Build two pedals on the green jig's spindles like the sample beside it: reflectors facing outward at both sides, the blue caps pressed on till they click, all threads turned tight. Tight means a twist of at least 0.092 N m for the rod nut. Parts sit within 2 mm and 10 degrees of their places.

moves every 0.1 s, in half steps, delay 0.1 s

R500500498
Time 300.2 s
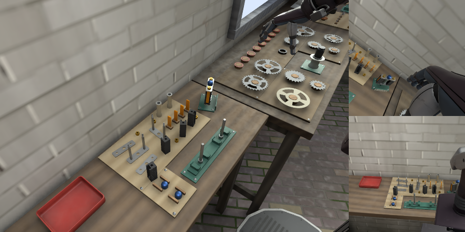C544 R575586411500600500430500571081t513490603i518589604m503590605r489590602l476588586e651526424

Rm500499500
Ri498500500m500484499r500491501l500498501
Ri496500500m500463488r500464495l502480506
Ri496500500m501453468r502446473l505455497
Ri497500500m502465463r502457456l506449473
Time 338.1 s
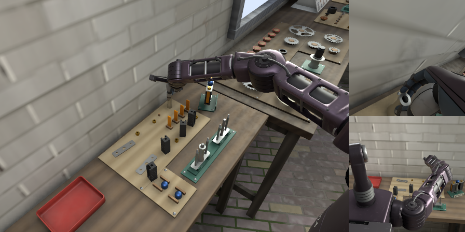C544 R497651434483598502515500599019t513524605i520556605m505556605r492533555l482533550e560588381

Rt500501500i500494500m500500499
Rt500503499i500498500m500499499
Rt500509498i499498499m500496499l500500499
Rt501514496i499497498m500494498r500500498l500500498
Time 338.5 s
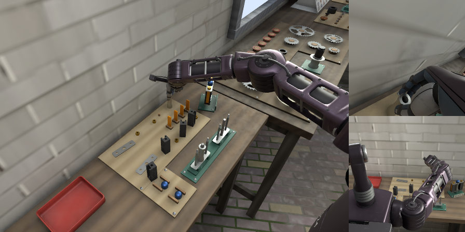C544 R497651434483598502515500599016t513524605i521552606m505555605r492533555l482533550e560588381

Rt501511497m500495499
Rr500500497l501500498
Rt500509497l501500498
Rm499494498r500500498
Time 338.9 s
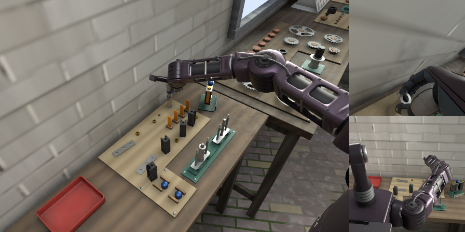C544 R497651434483598502515500599014t513527605i520553605m506555606r492533553l482533548e560588381

Rr500500498l500500498
Rr500500498
R499482496t500510497i499496499r500500498l500500498
R499454496r500501498l500501498
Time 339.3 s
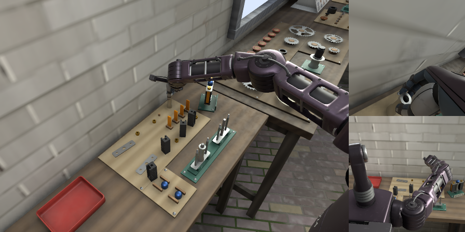C544 R497651434483598502515500599014t513527605i520553605m505554606r492533550l482533546e560588381

R510424489502494500500i499495499
R527410475502484500500m500494497e562432525
R553418456500468500500t501511497r500501499l500501499e600428534
R578440433498452499500m500493497
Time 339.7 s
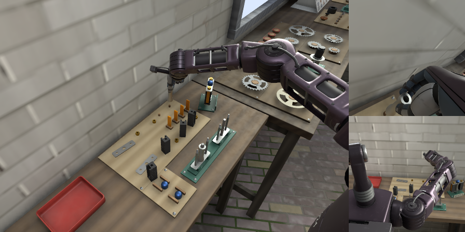C544 R498639432483598503510499599014t513527605i520552605m505554606r492534549l482534544e567580384

R594458416498440499500t501512497
R598466409500436500500r500501499l500501499
R596468407500436500500e651494500
R596470407500436498500
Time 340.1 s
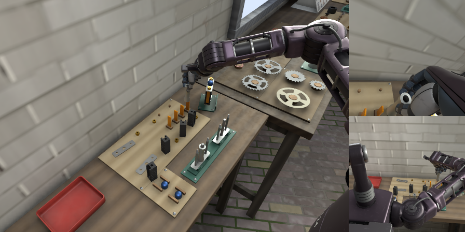C544 R515629417483598496474499596014t513527605i520552605m505554605r492535548l482535543e596572389

R596470407498436499500
R598470409498436499500
R583484423498444499500
R560510443500458498500
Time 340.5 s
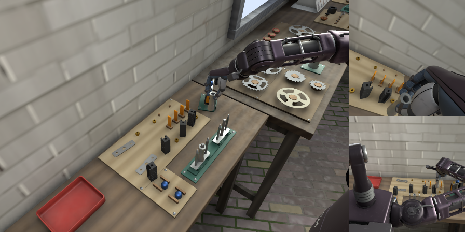C544 R534623399486599490436499577014t513527605i520552605m505554605r492535547l482535543e624576385

R531524467500476498500
R511518485
hold
R500500498498500500500
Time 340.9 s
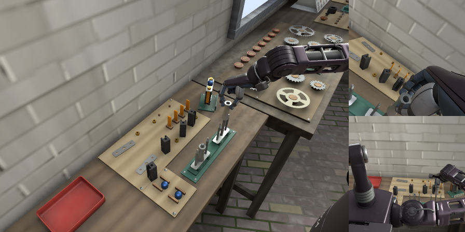C544 R543625391489599488422499562014t513527605i520552605m505554605r492535547l482535543e634582381

hold
Rt499512496i499494498m500494498r499501500
hold
hold
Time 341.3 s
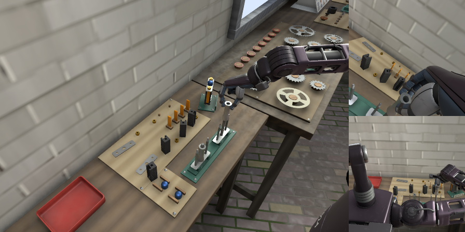C544 R543625391489599487422500562014t513527605i520552605m505554605r492535547l482535543e634582381

R498500499
hold
hold
hold
R498502499504500499500
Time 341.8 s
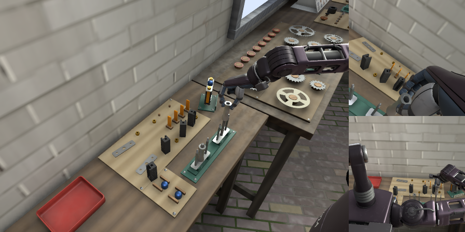C544 R543626391489599487422500562014t512527605i520552605m505554605r491536547l481535543e634582381

R497504497508500498500t502512497i499495499m500493498
R497506495508500498500
R499508496
R500512498
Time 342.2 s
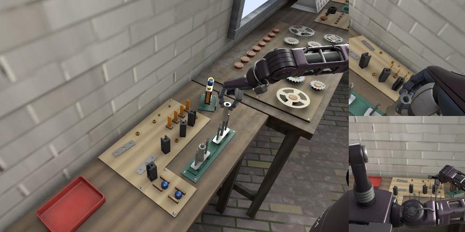C544 R543627391490599491422498562014t513527605i520552606m505554606r491536547l481535543e633581381

R500512498
R500508498
hold
R500500498
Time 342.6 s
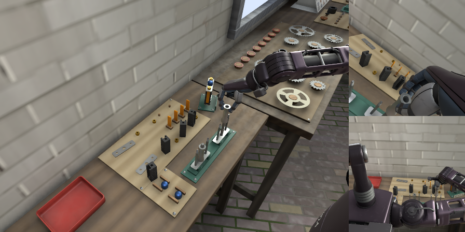C544 R543629391490599491422498562014t513527605i520552606m505554606r491536547l481535543e633582381

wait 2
R500526498
R500552498
R500570498
R500568498500500502500
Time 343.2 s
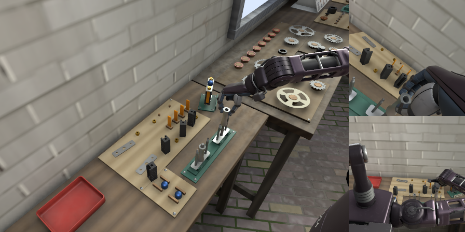C544 R543635391490599491422498562014t513527605i520552606m505554606r491536547l481535543e632583381

R500558498
R500544498t500509497i499496498m500495498
R498522499t500503499i500499499m500498499
Rt500499500i500501500m500501500
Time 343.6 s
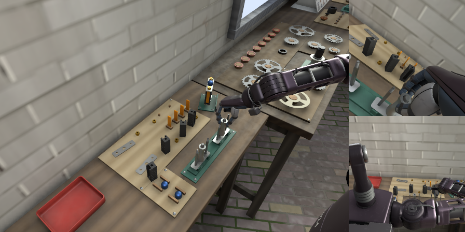C544 R543646391489599491422497562014t513526605i520552605m505554606r491536547l481535543e631585382

R500500498t500497500i500503500m500504500
Rt500495500i500505500m500505500
Rm500504500r500498502l500499503
Rm500500499r501498503
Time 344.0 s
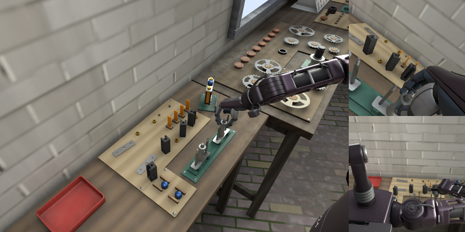C544 R543646391489599491422497562020t513523605i520555605m505557606r491536547l481535543e631585382

Rt500500499r500499505l501498505
Rm500498500r500500504l500499502
Rr500500502l501498503
Rr500500502l501499502
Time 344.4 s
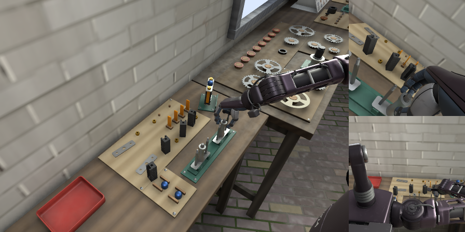C544 R543646391489599491422497562024t513521604i520557605m505557605r491534552l482533547e631585382

Ri500499500
Rr500500502l500500501
Rl500500501
R498484499t500495500i500505500m500505500r500500501
R498458499r500500501
R479442499501490498500
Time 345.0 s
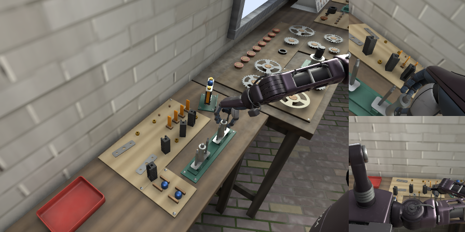C544 R543643391489599491422497562030t513518604i520560605m505560605r492534555l482532550e632584382

R451442502505476495500
R418464509507460494500
R394496513509450494500
R384518513511444493500e377468527
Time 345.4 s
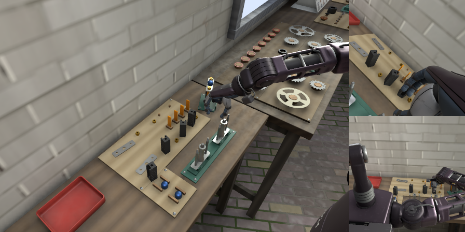C544 R532636392494600492411498546032t513517604i520562605m505562605r492534555l482532550e624580385

R383528511513442493500e366476518
R401534509514450497500
R437544504508468500500
R471538501504484501500
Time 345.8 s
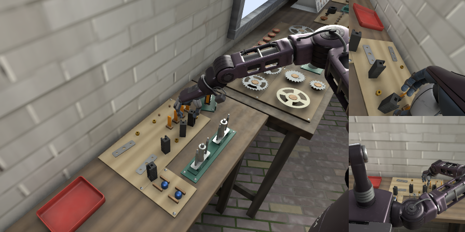C544 R511641395500600499401500511033t513517604i520562605m505562605r492534555l482532550e599576389

R492522500
hold
hold
R501500498
hold
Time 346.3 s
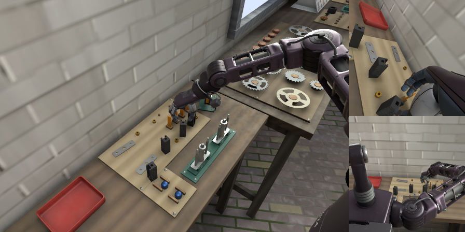C544 R508646396500600500400500507033t513517604i520562605m505562605r492534555l482532550e594579390

hold
R501498498
R503498497
hold
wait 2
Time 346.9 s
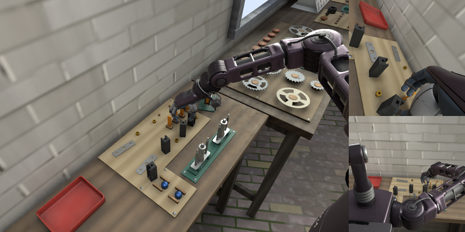C544 R509646396500600500400500507033t513517604i520562605m505562605r492534555l482532550e594579390

R499504496
R497512497
R497522497500498498500
R499528496
R501520496
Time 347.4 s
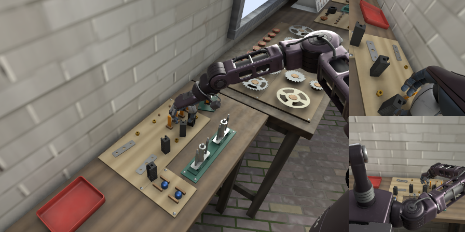C544 R509648396500600500400500507033t513517604i520562605m505562605r492534555l482532550e593580390

hold
hold
Rt500505500i500495500m500495500
hold
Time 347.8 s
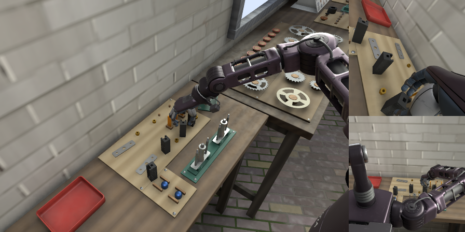C544 R509651395501600500400501506032t513517604i520562605m505562605r492534555l482532550e593581390

Ri500495500m500495500
Rt500503500i500495500m500494500
Rt500503500i500495500m500495500
Ri500495500m500494499
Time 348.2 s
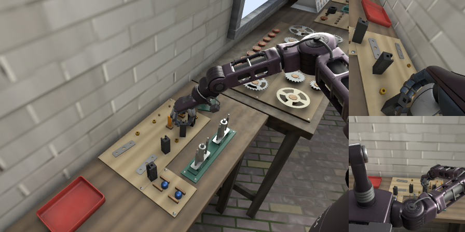C544 R509651395501600500400501506021t513522604i520555605m505555606r492534555l482532550e593581390

R500500498t500499500i500499500m500499499
Rt500505499i499499499m500498499
Rt501510498i499497499m500496499r500500497l500501498
Rt501512497m500495498l501500498
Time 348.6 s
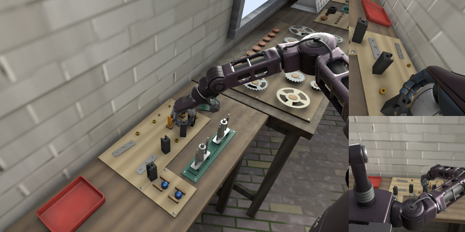C544 R509651396501600500400501506019t513521604i520553605m505553605r492534555l482532550e593581390

Ri499495499m500494498l501500498
Ri499494499r500500498l501501498
Ri499494498m500494498r500500498l501500498
Rt500510498r500500498l500500498
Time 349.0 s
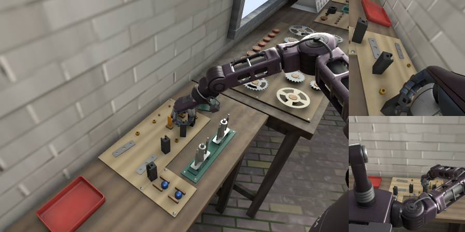C544 R509651396501600500400501506018t513523604i520553606m505553605r492534552l483533547e593581390

hold
Rr500500498l500500498
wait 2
R500498498r500501498l500501499
hold
R499498496
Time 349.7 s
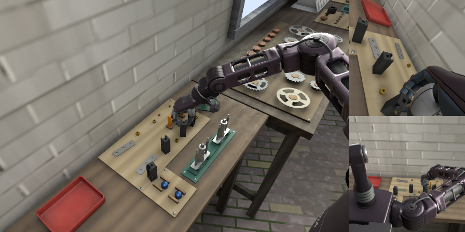C544 R509651396501600500400501506018t513523604i520553605m505553605r492534549l482533544e593581390

hold
hold
hold
R501470496502502500500
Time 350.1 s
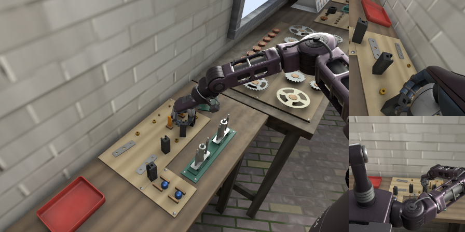C544 R509651395501600500400501506018t513522604i520553605m505553605r492535548l482534543e593581390

R504440493502506500500
R515418478500514502500e530454496
R529414460500526500500e544452495
R546420437500542500500i500496499r499501499l500501499e552458493
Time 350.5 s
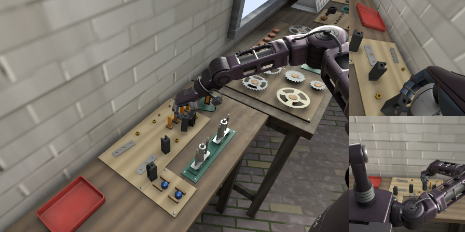C544 R510639393500600500401500513018t513522604i520553605m505553605r492535548l482534543e596576389

R556428422500554498500e547468492
R561434416500560500500e535472491
R558440419500558500500e521470493
R544472439500544500500e503480495
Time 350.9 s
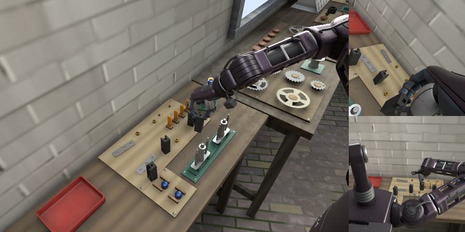C544 R523624376500600500414500552018t513523604i520553605m505553606r491536547l482535543e606567387

R529504460500528498500e494492500
R513516480500514498500
hold
hold
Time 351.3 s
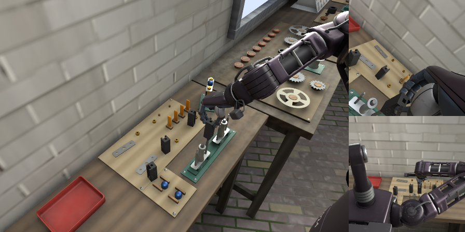C544 R527624371500600500422500563018t513523604i520553605m505553606r491536547l482535543e605566387

hold
R499500496
R499502496499498496500
R499506496
R500510498499498496500
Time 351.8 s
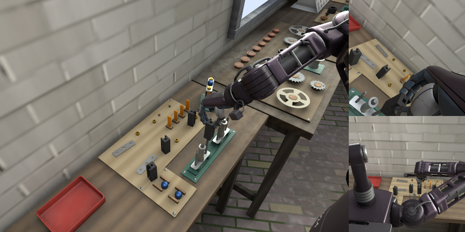C544 R527625371501600500422501562018t513523604i520553605m505553606r491536547l482535543e604566387

R500512498
R500512498
R500498498
hold
